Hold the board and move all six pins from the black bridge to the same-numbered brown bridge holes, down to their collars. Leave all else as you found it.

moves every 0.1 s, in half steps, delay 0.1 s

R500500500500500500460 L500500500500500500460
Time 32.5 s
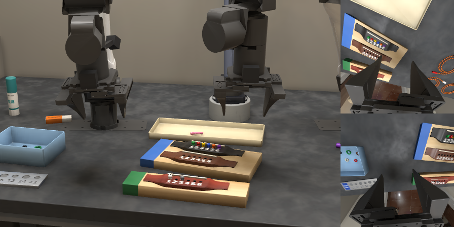C519 R467594509501600501600499498075 L535594513500600501600500496075

R506500501498498500460 L496498499501502504460
R512500500496496499460 L491496495500504512460
R520500501494494497462 L485494492501508520462
R527500502494492497500 L479492491500510528500
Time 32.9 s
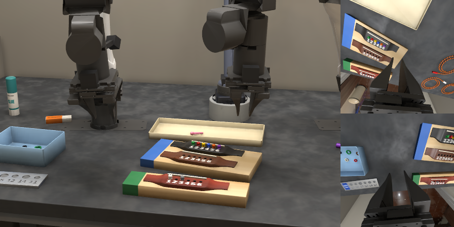C519 R467594509501600501600499499013 L535595513498600502600502495000

R533500504491490495500 L478488489501512534500
R537498505491488495500 L478482489499514536500
R541498506491486495500 L478480487499514538500
R545500508491484495500 L478482489499514540500
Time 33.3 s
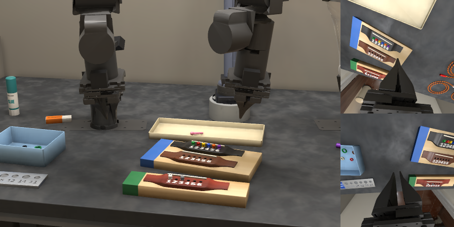C519 R472594510502600499600498506013 L533595512487599504599513491000

R554502511491480495500 L478486489500516542500
R564506513489476495500 L480490489503518548500
R573508514489472495500 L478490487503520554500
R577510514487468496500 L478492485502522558500
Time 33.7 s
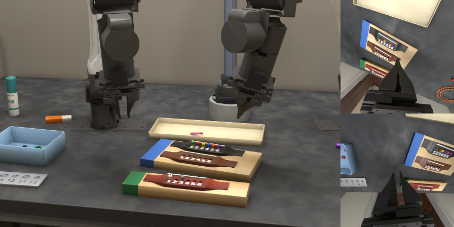C519 R480595512503600496598498518013 L532595510471595508595530487000

R576518512488468498500 L478494485502522562500
R576528512492468499500 L474496485501524564500
R576534512492468499500 L474506487503524564500
R576534512492468499500 L474522487506524562500
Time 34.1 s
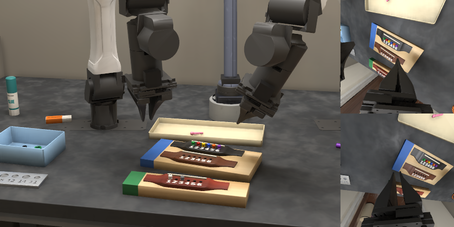C519 R492597515505600493593498536013 L531598509451586515584551483000

R576538512492466501500 L476530487506524560500
R574540512492464501500 L478534487508522559500
R570540513492464501500 L482542488507520554500
R562538512492466501500 L489544493508518547500
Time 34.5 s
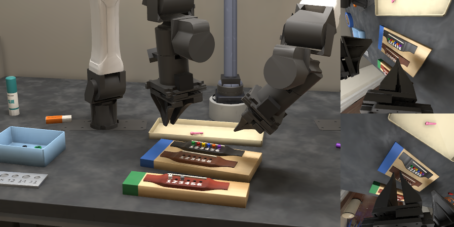C519 R503601518507599491585498552013 L530603507434572522569570479000

R550534511494472503500 L494538497507514539500
R538530511496478503500 L495532497508510529500
R523524507499484504500 L498524498
R509520505 L500518500506504511500
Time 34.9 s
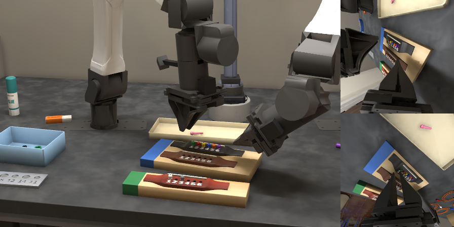C519 R510605520509599490578499562013 L529608506426561528558579479000

R502510502500496502500 L500508502503502506500
R498500498498498500500 L498498502501502504500
R498496498498500500500 L498496502
L498494502
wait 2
R505494493491486495500 L487510508505502505500
R511494490487474492500 L480526515507502505500
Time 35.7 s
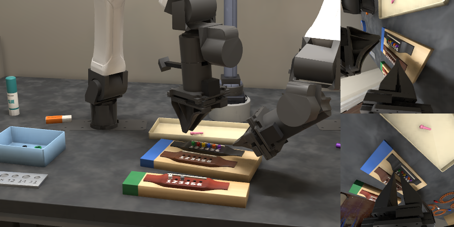C519 R511605520509599490577499563013 L529608507425560529556580479000

R514494488484466488500 L478534515
R515494492482464488500 L484540516509502505500
R517494494484464488500 L490540515
R517496494484464488500 L495534509506502501500
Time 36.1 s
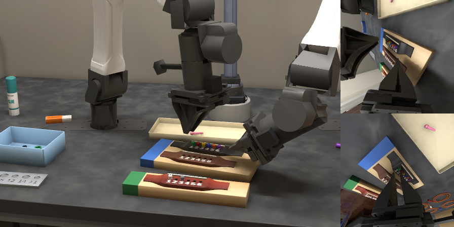C519 R512605519514598486568501573013 L527611508425559530555581480000

R518498496484460488500 L497532506
R520500495482454486500 L499534508506502499500
R520502497480450485500 L506542511505500495500
R520502497480446485500 L512550513505500489500
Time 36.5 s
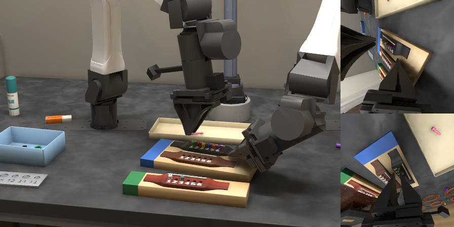C519 R513605518520596483555504583013 L527614508425559530555581480000

R520504497480450485500 L522564513502500482500
R518504498482456486500 L532584510498498472500
R516504500486464490500 L546606510495498460500
R512502502491472491500 L560628510493498450500
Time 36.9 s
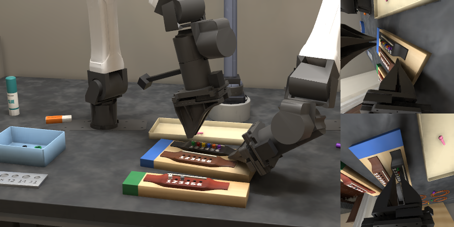C519 R514607519527594480537509592013 L527615508425559531555581480000

R509500505495482493500 L574648512490500441500
R505500505497490494500 L587666514489500433500
R503500504500496498500 L589670514
R500500500500498500500 L589668514489500433500
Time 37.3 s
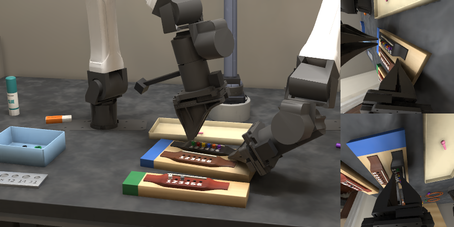C519 R514607519529594481533509594013 L527616508425559531556581480000

R500500500500500500500 L589668514
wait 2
R510504499502498498500
R516508498501498496500
R516514498504498497500
R514518500506498499500
R510522501506498501500
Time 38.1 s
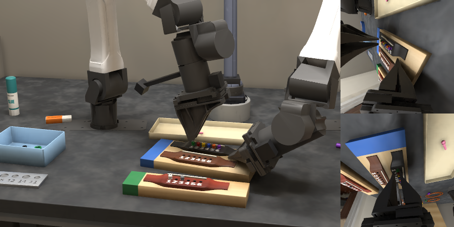C519 R514608519529594481533508594013 L527616508425559531555581480000

R506520503506498501500
R504514501504498501500
R500510502502500502500
R500504502
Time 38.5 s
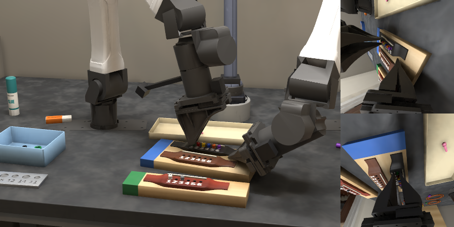C519 R514610519527595483533507594013 L527616508425559531555581480000

R500500500500500500500
R502498500
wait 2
R502500500500500498497
R502500500500500498497
R502500500500500498497
hold
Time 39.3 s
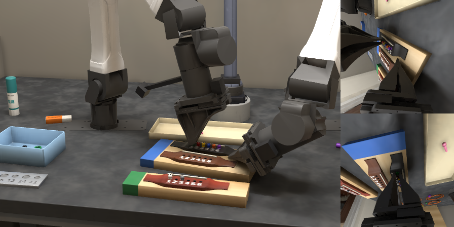C519 R514610519527595483533507594006 L527616508425559531555581480000

R502500500500498500497
hold
R502488500500498498500
R506470497497498494506
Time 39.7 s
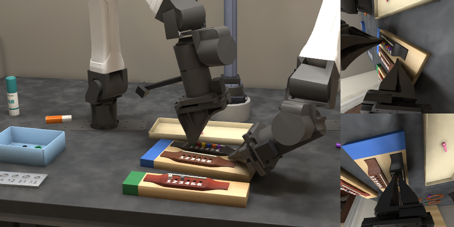C519 R514610519527595483533507594006 L527616508425559531555581480000

R506456499
R504446501
R501440504499498496500
R497440508500498498500
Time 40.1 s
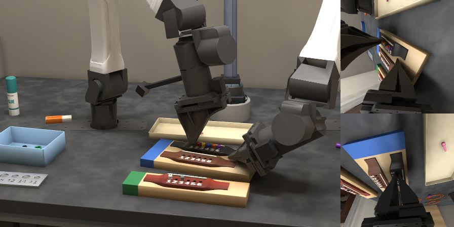C519 R514609519527595483533507594006 L527616508425559531555581480000

R495444505
R491454495500496498500
R491472477500494498500
R492486453497492496500
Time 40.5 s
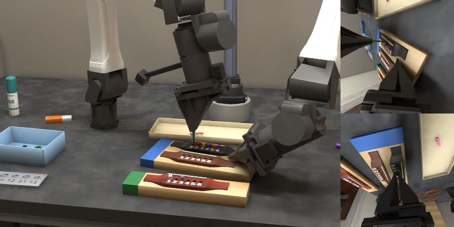C519 R514602519528594483533508594006 L527616508425559531555581480000

R491496433495494495500
R487504423495496495500
R487514433
R485520452500498498500
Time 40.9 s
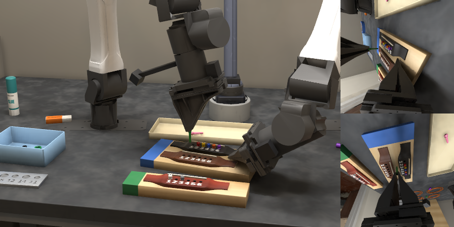C519 R510602511528594482533508594006 L527616508425559531555581480000

R490518471502498498500
R498514484502498498500
R503504492
R507494495497500496500
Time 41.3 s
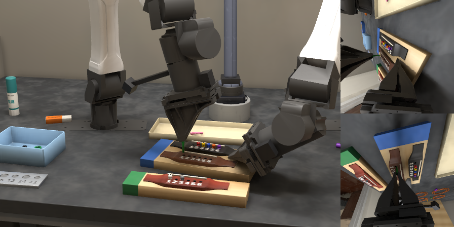C519 R507604506528594482534508594006 L527616508425559531555581480000

R508490497
hold
L589668514487500431500
R505490495
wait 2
R505492491495500497500
R506496485494500499500
R504502487
R504510487496500503500
R501520492501500504500
R499528494505500507500
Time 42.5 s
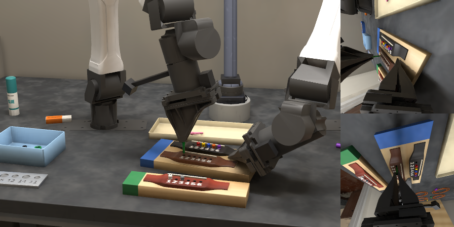C519 R508604506528594481534509594006 L527616508425559531555581480000

R497528496
hold
hold
hold
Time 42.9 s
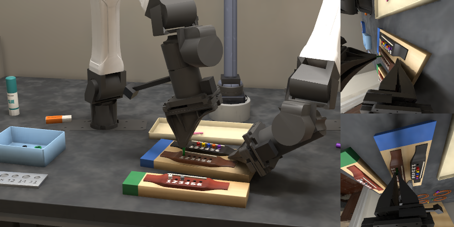C519 R508607506526595483534508594006 L527616508425559531555581480000

R502516498
R502526500499498504500
R499538506501498506500
R494548513505498509500
R489554520510498511500
R481554525514498514500
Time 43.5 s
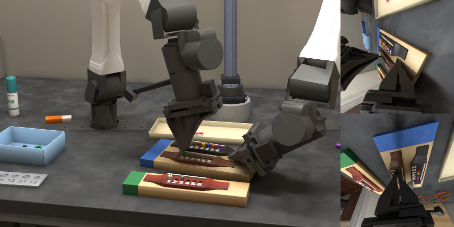C519 R508609506526595483533508594006 L527616508425559531555581480000

R476556532516498516500
R469558539519500518500
R469558539519500518500
R469548539519500518500
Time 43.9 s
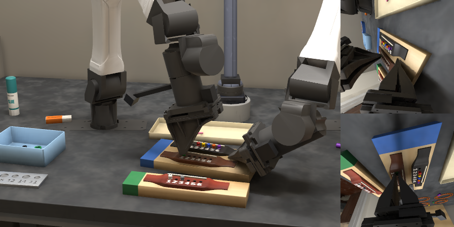C519 R509611506526595484533507594006 L527616508425558531555581480000

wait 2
R481526523512500511500
R489508508505500503510
R493504505502500502507
R495502505
hold
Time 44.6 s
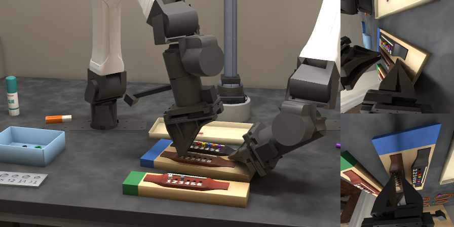C519 R508611506525595483533508594013 L527616508425558531555581480000

R497500506
R499486506502500500500
R501470506500500498500
R507462507498504498500
R515456510495508497500
R529462518491510493500
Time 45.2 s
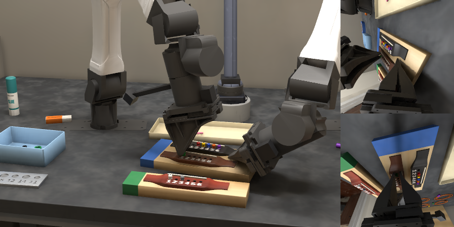C519 R508609507524596484533507594013 L527616508425558531555581480000

R539476533491510491500
R543490547493510491500
R542502555493508491500
R531506550495506495500
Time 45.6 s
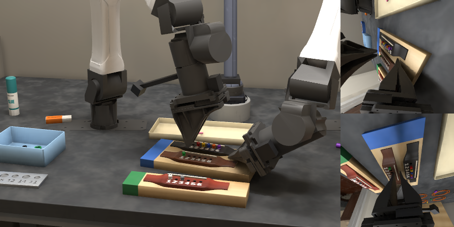C519 R514606512528594481535509593013 L527616508425558531555581480000

R523504537495504497500
R515498518495502497500
hold
R500496500498502498500
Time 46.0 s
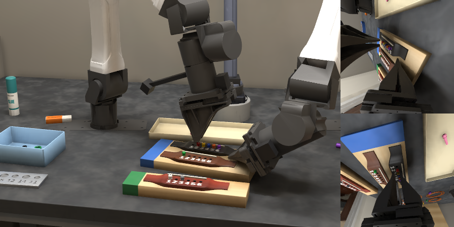C519 R517607518528594481535508593013 L527616508425558531555581480000

R498498498
R498500498500500500500
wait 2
R501504494498500500500
R503508492496502503500
R503514492498502502500
R501518492499502504500
R499522494501502506500
R497522496503500506500
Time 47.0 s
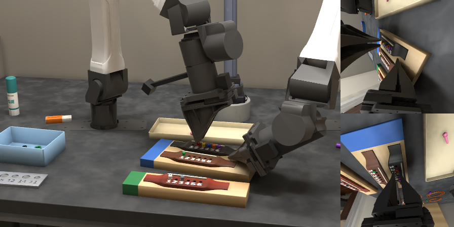C519 R517608518528594481535508593013 L527616508425558531555581480000

R496520501503500506500
R496514503505500505500
R496506503503500504500
R496502501500500502500
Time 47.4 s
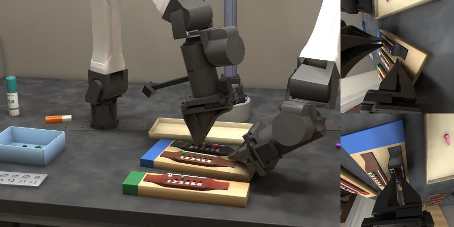C519 R517610518526595483535507593013 L527616508425558531555581480000

R498498500500500500500
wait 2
R498500500500500500497
R498500500500500500497
R498500500500500500497
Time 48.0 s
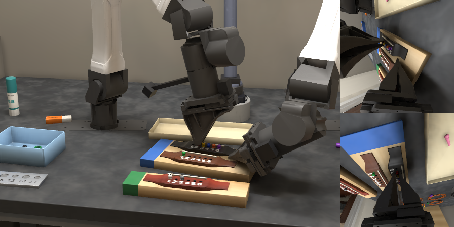C519 R517610518526595483535507593010 L527616508425558531555581480000

hold
R498500500500500500497
hold
R498488498498500498500
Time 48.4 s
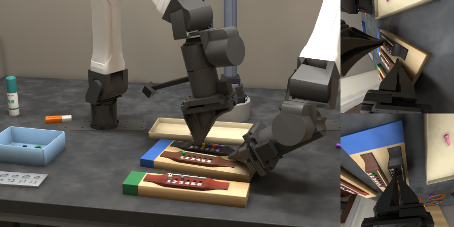C519 R517610518526595483535507593006 L527616508425558531555581480000

R501470494497500494506
R501454492
R499446494
R496440499497498496500
R492440501500498498500
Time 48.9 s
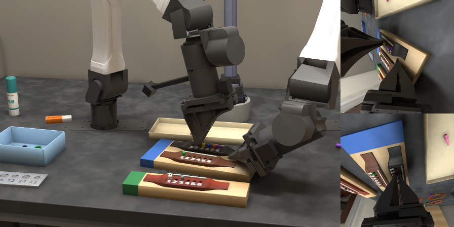C519 R517609518526595483535507593006 L527616508425558531555581480000

R488448500500498502500
R483466490499496508500
R483484476499496508500
R486490454496494501500
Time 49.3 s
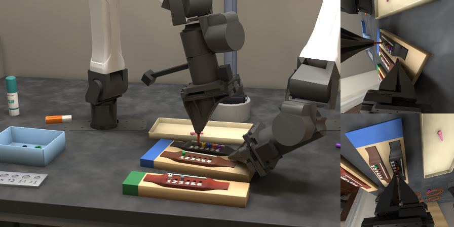C519 R516602517527595483534507594006 L527616508425558531555581480000

R489494433494494497500
R487498423493496493500
R489506431495496495500
R487516451499498496500
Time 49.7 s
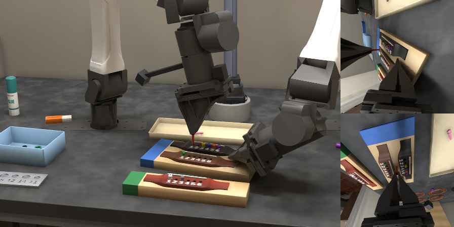C519 R513602509526595481535509593006 L527616508425558531555581480000

R490520471502498498500
R496516486
R503506494502498498500
R506498497500498498500
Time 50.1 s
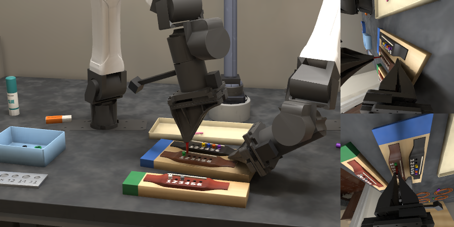C519 R510603505526595480535510593006 L527616508425558531555581480000

R504494499500500498500
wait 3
R510494497497500494500
R515496494497498492500
R515502494499498494500
R512512496501498496500
R508522499506500499500
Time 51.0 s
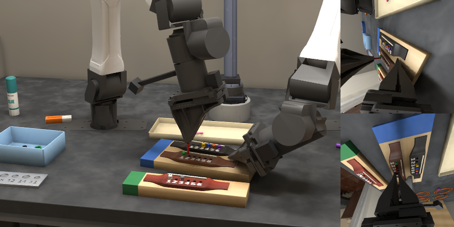C519 R511603505527594480535510593006 L527616508425558531555581480000

R506530501508500503500
R504532501
hold
R504514499504500501500
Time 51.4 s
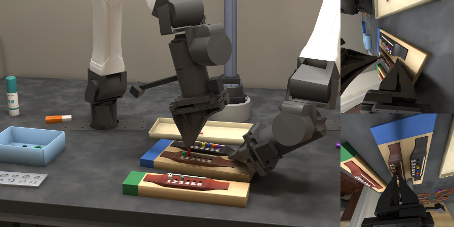C519 R511606505526595482535508593006 L527616508425558531555581480000

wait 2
R502516498500502502500
R497526496501504504500
R494538501501502506500
R489548506505500507500
R484556512508500511500
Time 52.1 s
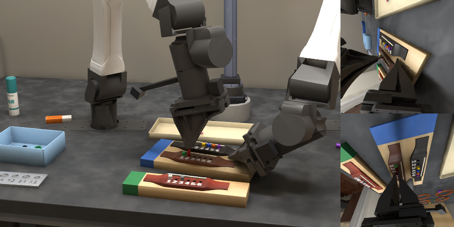C519 R511607505525595482535508593006 L527616508425558531555581480000

R476556519512500514500
R472556528514500516500
R466560533519500520500
R464560535
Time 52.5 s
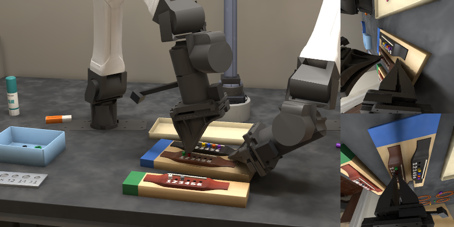C519 R511610505525595483535508593006 L527616508425558531555581480000

hold
hold
R478528519510500511500
R489508506503500506510
R492504503503500504507
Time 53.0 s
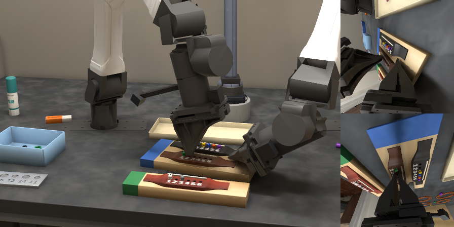C519 R511610505525595483535507593008 L527616508425558531555581480000

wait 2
R495502505502500502500
R496490503500500500500
R501478504
R505470507498502498500
R514466512495506497500
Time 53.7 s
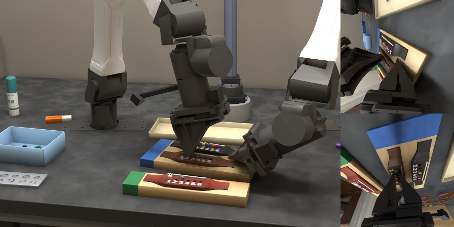C519 R511610505524596484535507594013 L527616508425558531555581480000

R527468521491508493500
R539476537490508489500
R545486550490506489500
R538498559493504493500
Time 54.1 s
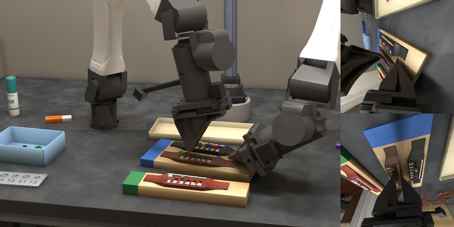C519 R515607508526595481536508593013 L527616508425558531555581480000

R522504556498502498500
R510500545500502502500
R502494526
R498492512498502500500
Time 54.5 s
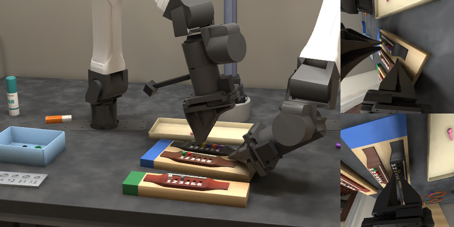C519 R519608517527595482534508594013 L527616508425558531555581480000

R497494505
R500496498498500498500
R502498498
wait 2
R507502495
R511508492
R511512492
R509518493500500502500
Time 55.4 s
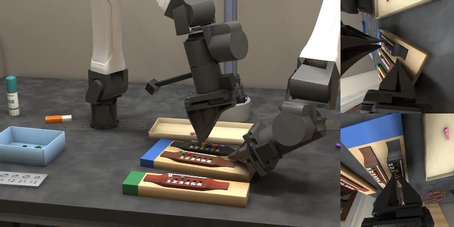C519 R519608517528594481535508593013 L527616508425558531555581480000

R505520495
R502520498503500504500
R500516500503500504500
R498512502503500504500
